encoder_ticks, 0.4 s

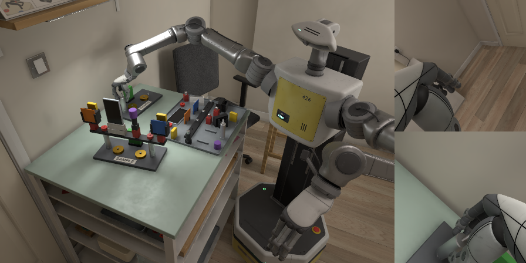R joints 95 99 -117 72 -95 47 -127, 554 -740 100, -1 0 -100, 57 -82 -1, 27, tips 15 28 135, 26 71 136, 6 72 136, -11 44 68. L joints 66 86 -48 126 73 -76 60, 603 338 233, 0 0 -100, -100 0 0, 104, tips 9 10 133, 25 -112 135, 6 -113 135, -11 -113 131. Torso joints 625. Base. Camera 1037 517 872, -49 -63 -61, -79 62 0
3127,3177,716,2865,971,2588,605,27,15,28,135,26,71,136,6,72,136,-11,44,68,2795,3026,1500,3486,2873,1181,2727,104,9,10,133,25,-112,135,6,-113,135,-11,-113,131,625,0,0,2048

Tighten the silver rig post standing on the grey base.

3038,3215,754,2841,1231,2442,154,4,17,45,130,25,60,133,6,63,133,-11,43,69,2795,3026,1499,3485,2872,1181,2727,104,9,10,133,25,-112,135,6,-113,135,-11,-113,131,625,0,0,2048
